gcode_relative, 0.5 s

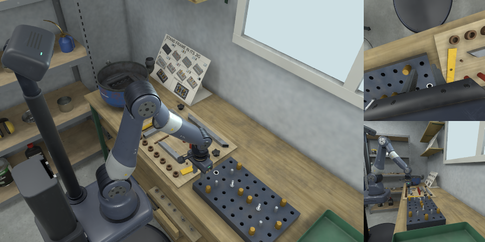R 402 -100 111, 1 -1 -100, -1 100 -1, 38. Base. Camera -157 -660 1169, 46 56 -68, 78 -63 1

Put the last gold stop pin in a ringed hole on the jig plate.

G91 G1 X-9.9 Y119.8 Z0.7
